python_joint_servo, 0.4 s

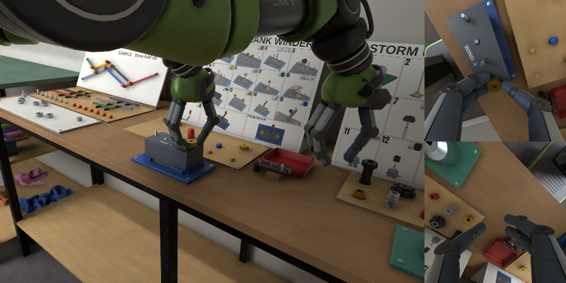R joints 11 -9 105 -25 -64 -139, 450 -334 109, 1 0 -100, -68 73 0, 31, tips 0 -25 145, 12 23 146, -12 23 146. L joints -43 -3 94 -13 -52 -160, 404 -57 75, 0 0 -100, 88 -47 0, 19, tips 0 19 145, 12 -17 146, -12 -17 146. Torso joints 720. Base. Camera -50 -405 302, 78 51 -37, 56 -83 5
right.servo_j([0.191, -0.153, 1.826, -0.433, -1.110, -2.432])
right.gripper.move(0.031)
right.move_thumb(0.000, -0.025, 0.145)
right.move_index(0.012, 0.023, 0.146)
right.move_middle(-0.012, 0.023, 0.146)
left.servo_j([-0.754, -0.060, 1.636, -0.220, -0.908, -2.799])
left.gripper.move(0.019)
left.move_thumb(0.000, 0.019, 0.145)
left.move_index(0.012, -0.017, 0.146)
left.move_middle(-0.012, -0.017, 0.146)
torso.move(0.720)
base.move(0.000, 0.000, 0.000)

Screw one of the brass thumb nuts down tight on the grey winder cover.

right.servo_j([0.191, -0.152, 1.825, -0.433, -1.110, -2.432])
left.servo_j([-0.868, 0.056, 1.506, -0.681, -1.389, -1.779])
left.gripper.move(0.021)
left.move_index(0.012, -0.018, 0.146)
left.move_middle(-0.012, -0.019, 0.146)
